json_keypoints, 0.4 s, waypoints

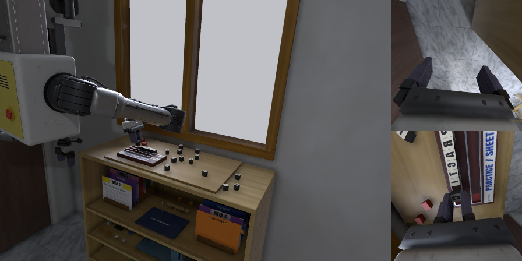R 441 -44 883, 3 -26 -97, -99 -14 0, 19. L 278 353 694, 0 0 -100, 0 -100 0, 94. Base. Camera -394 -975 1326, 79 54 -29, 58 -81 6
{"right": {"points": [436.7, -12.5, 998.7, 459.9, -40.9, 882.8, 421.4, -46.4, 882.9]}, "left": {"points": [277.9, 353.1, 813.9, 277.9, 296.2, 693.8, 277.8, 410.2, 694.0]}, "base": [0.0, 0.0, 0.000]}

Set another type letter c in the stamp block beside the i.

{"right": {"points": [435.7, -12.3, 988.1, 449.7, -42.0, 872.3, 429.9, -44.8, 872.3]}, "left": {"points": [277.7, 352.5, 813.7, 277.7, 295.5, 693.7, 277.7, 409.5, 693.7]}, "base": [-0.1, 0.2, 0.001]}
